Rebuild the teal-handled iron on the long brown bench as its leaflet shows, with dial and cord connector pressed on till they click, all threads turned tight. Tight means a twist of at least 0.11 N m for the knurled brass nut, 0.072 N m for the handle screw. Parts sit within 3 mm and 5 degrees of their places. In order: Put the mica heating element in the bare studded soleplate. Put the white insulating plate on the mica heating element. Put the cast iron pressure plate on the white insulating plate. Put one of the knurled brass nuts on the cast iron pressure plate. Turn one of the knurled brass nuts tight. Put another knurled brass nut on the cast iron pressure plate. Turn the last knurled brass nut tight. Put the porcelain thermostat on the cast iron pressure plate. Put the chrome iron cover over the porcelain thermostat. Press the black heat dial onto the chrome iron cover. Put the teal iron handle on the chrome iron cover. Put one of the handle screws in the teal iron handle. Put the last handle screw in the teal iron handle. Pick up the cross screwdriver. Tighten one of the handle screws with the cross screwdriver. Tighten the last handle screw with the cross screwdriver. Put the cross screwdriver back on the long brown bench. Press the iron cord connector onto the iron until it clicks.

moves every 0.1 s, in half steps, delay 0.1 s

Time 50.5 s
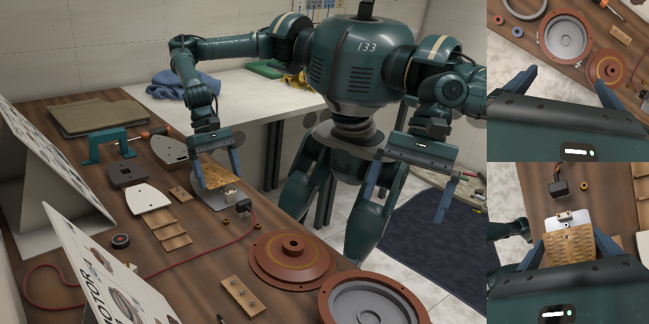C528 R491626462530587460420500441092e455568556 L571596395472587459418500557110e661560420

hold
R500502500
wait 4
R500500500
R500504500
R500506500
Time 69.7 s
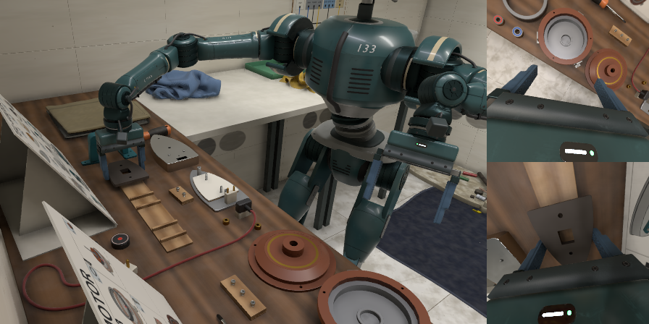C528 R424633479499600500418500443086e455565546 L571596395472587459418500557110e661560420

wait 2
R500492500
R500482500
R502462498e498474502
R506446499e497468505
R520438500e495472515
R541442500
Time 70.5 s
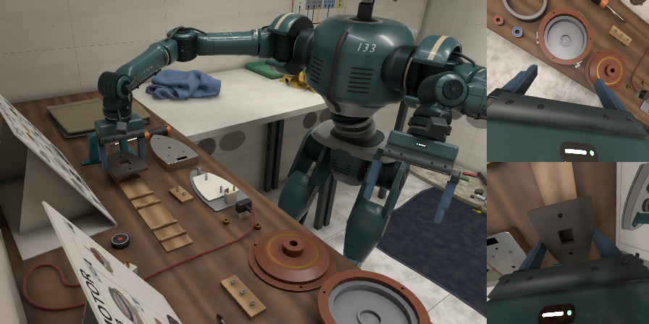C528 R425625479499600501418500443086e455561547 L571596395472587459418500557110e661560420

R563456498500498500500
R581474498
R596488500500498498500
R602492500
R604496502
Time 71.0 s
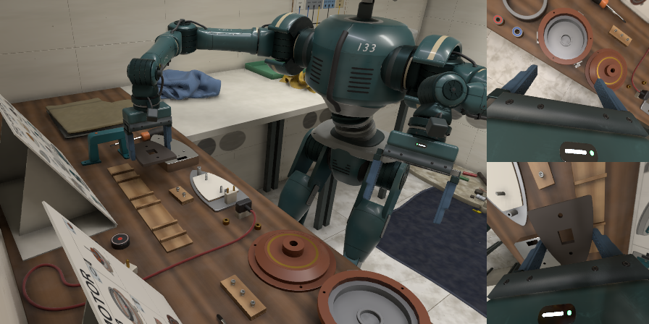C528 R445618479499600500419500442086e454557553 L571596395472587459418500557110e661560420

R608498499
R608498499500498500500
R608496499
R606496500500498498500e503490475
R604498500
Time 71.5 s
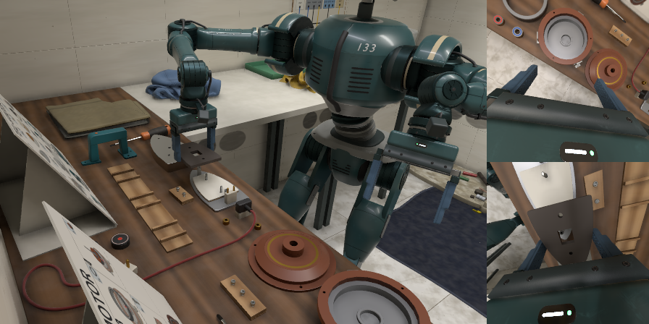C528 R474618480499600500419499441086e455557553 L571596395472587459418500557110e661560420

R596500500
R584502500502498500500
R561508500
R539510501
R518508500
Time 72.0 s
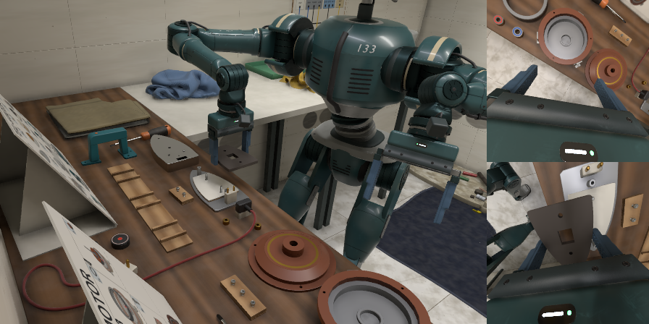C528 R495619480499600501420500440086e456556543 L571596395472587459418500557110e661561420

R506506499
R502502500
hold
hold
hold
R493498495
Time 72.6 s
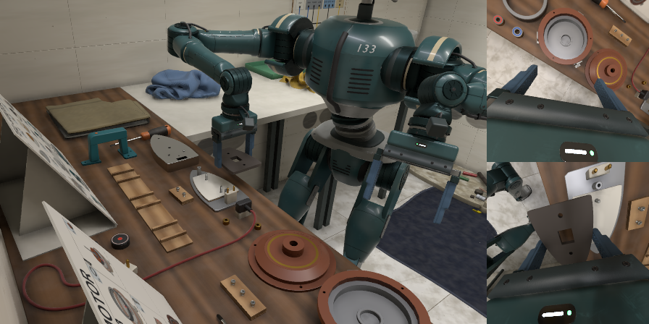C528 R497621480499600501420500440086e456557542 L571596395472587459418500557110e661561420

R488500490
R478502484
R469504478498500498500
R462506473
R460508471
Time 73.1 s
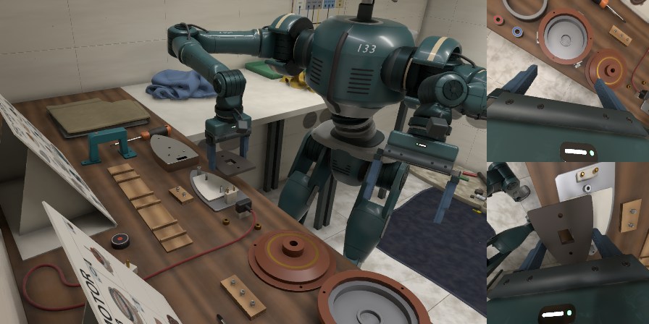C528 R492622477500600500420500440086e456558542 L571596395472587459418500557110e661561420

R464510472
R471512479
R481514487
R491512494
R497510496
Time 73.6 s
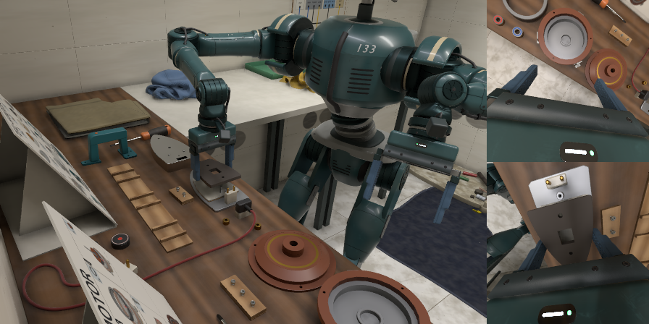C528 R484625471500600500420500440086e457560540 L571596395472587459418500557110e661561420

R500506498
hold
hold
hold
R500498502500502500500
hold
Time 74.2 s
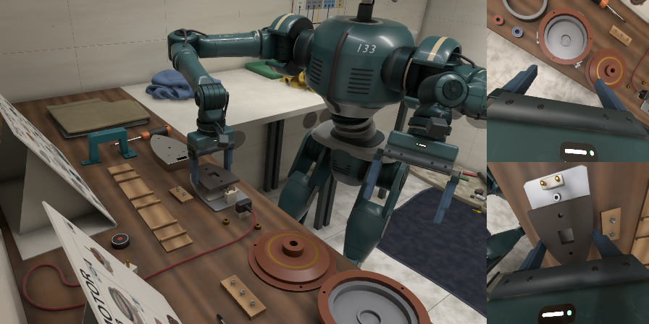C528 R483628470500600500420500440086e457561539 L571596395472587459418500557110e661561420

R500500500
R500502500502500500500
R502506500
R502506500
R500506500
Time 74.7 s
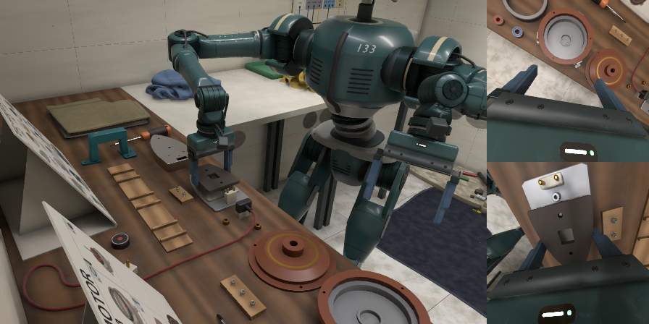C528 R483629470500600501419501441086e457562539 L571596395472587459418500557110e661561420

R500496500
hold
hold
hold
hold
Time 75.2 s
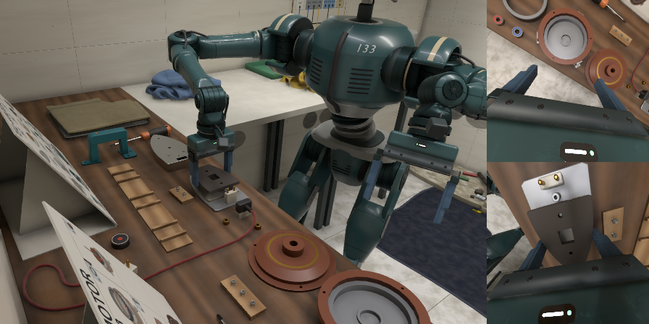C528 R483629470500600501419501441086e457562539 L571596395472587459418500557110e661561420

hold
R500498500
hold
hold
R500500500
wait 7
R500500500
hold
hold
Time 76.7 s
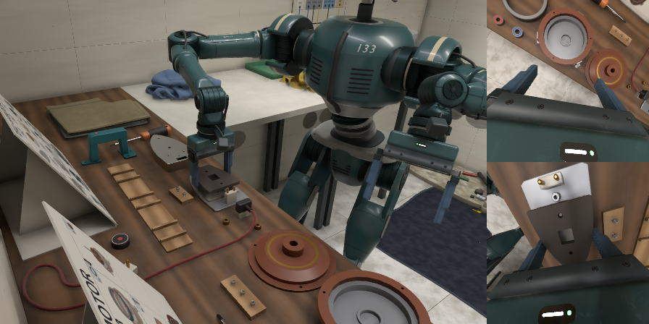C528 R483630470500600501419501441086e457562539 L571596395472587459418500557110e661561420

hold
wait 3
R500498500
R500500500
R500500502
R500500502
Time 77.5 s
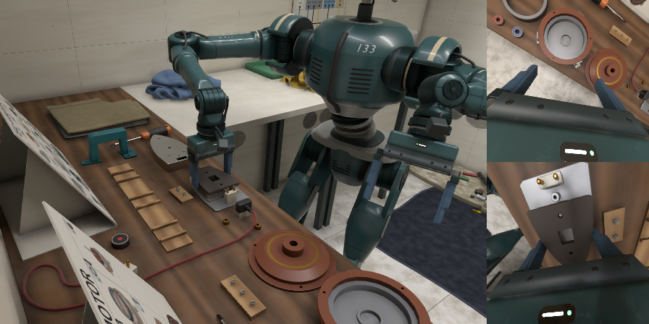C528 R483631470500600501419501441086e457563539 L571596395472587459418500557110e661561420

R500500500
R500500500
R500500500
hold
hold
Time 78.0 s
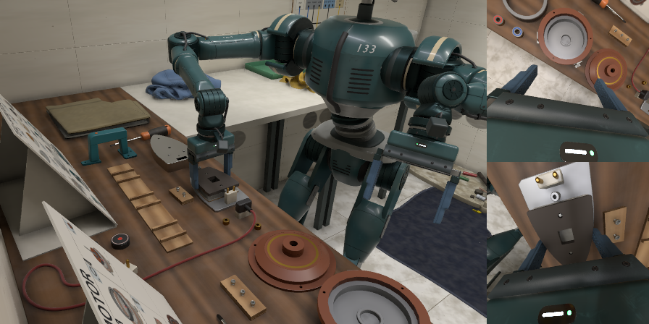C528 R483631470500600501419501441086e457563539 L571596395472587459418500557110e661561420

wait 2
R500498500
hold
R500500500
R500500500
R500500500
hold
R500498500
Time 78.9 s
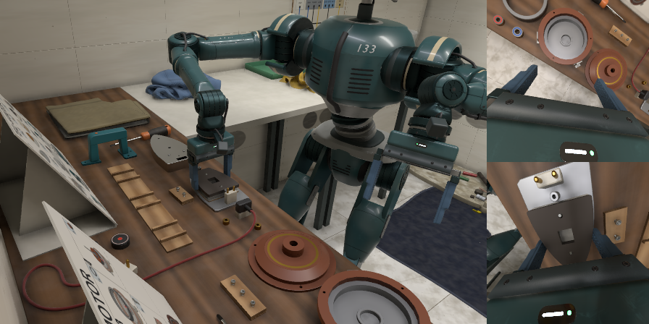C528 R483632470500600501419501441086e457563539 L571596395472587459418500557110e661561420

R500498500
R500500500
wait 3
R500498500
R500500500
R500502500
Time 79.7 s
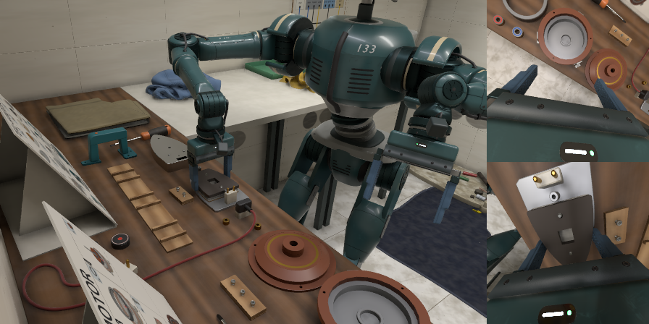C528 R483633470500600501419501441086e457564539 L571596395472587459418500557110e661561420

R500506500
R500498500
hold
hold
hold
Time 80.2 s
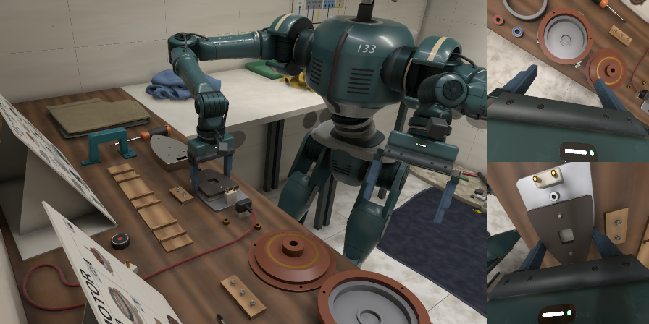C528 R483633470500600501419501441086e457564539 L571596395472587459418500557110e661561420

hold
hold
R500500500500500500514 L496508503502502500460
L493518507504504497460
L491530514509508492460
R502498500 L487540519511512492460
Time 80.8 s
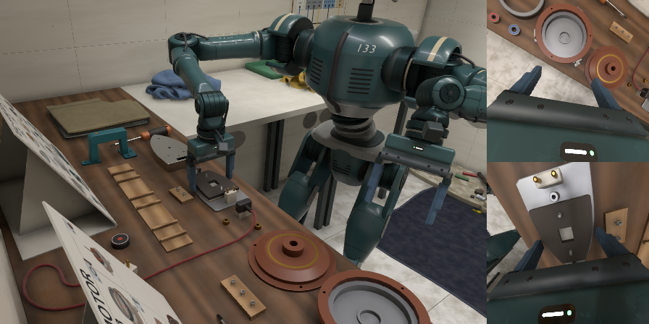C528 R483633470500600501419500441100e457564539 L570598396472588461419500559091e660561420

R502490500 L484548522513512491463
R500480500500502498500 L484548522512512489500
R496470503500506498500 L487538517511510492500
R493462505498510498500 L492528512507508495500
R490458510495516497500 L495516507
